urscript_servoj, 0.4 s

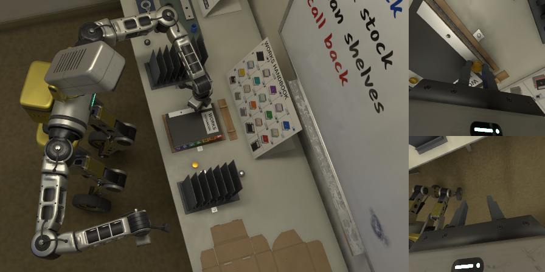R joints 84 86 -75 111 -87 99 6, 355 -414 247, 0 0 -100, 34 -94 0, 44. L joints 79 37 -98 89 81 -75 -155, 473 175 72, 0 0 -100, 49 87 0, 24. Torso joints 397. Base. Camera 501 -643 1916, 1 35 -94, 99 15 6
servoj([1.4725, 1.5031, -1.3177, 1.9441, -1.5200, 1.7199, 0.1016]) # right
rq_move(152) # right
servoj([1.3730, 0.6519, -1.7172, 1.5615, 1.4076, -1.3038, -2.7103]) # left
rq_move(198) # left
set_torso([0.397])
set_base([0.000, 0.000, 0.0000])

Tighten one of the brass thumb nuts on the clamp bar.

servoj([1.3734, 0.6474, -1.7177, 1.5586, 1.4076, -1.3042, -2.7284]) # left
rq_move(163) # left
